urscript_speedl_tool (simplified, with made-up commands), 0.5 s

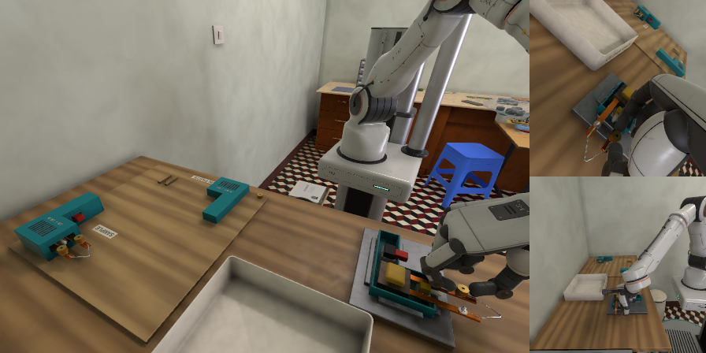R 337 390 272, 0 100 0, -96 0 28, 9, tips 24 44 154, 27 86 157, 9 63 98, -14 59 88, -31 57 79. Base. Camera 433, 0 51 86, 100 0 0

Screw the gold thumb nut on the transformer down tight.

speedl(in_tool([0.000, 0.000, 0.000, 0.00, 0.00, 0.00]), a=5)
rq_move(255)
set_thumb([-0.013, 0.024, -0.002])
set_index([0.012, -0.023, -0.004])
set_middle([0.000, 0.000, 0.000])
set_ring([0.000, 0.000, 0.000])
set_little([0.000, 0.000, 0.000])
set_base([0.000, 0.000, 0.000])
